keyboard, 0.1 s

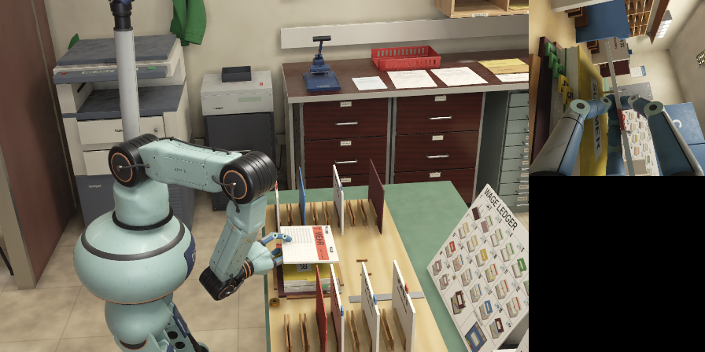R 13 951 1519, 75 -1 67, 42 -78 -48, 1, tips 0 -8 146, 6 8 146, -7 -1 143. Base. Camera 1058, -2 44 90, 100 5 0

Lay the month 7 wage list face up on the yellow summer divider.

> f2 z6 thumb 0 -7 5 index 6 11 9 middle -9 0 6
